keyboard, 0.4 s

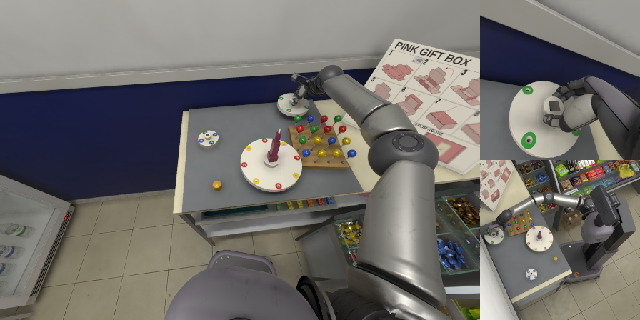R 224 434 581, -34 93 14, 39 0 92, 30, tips 13 17 104, 21 60 106, 5 60 105, -8 34 51. Base. Head 9 56. Camera 511, 0 83 55, 100 0 0

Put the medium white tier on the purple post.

> a25 r62 s57 q17 x15 ring 0 0 -2
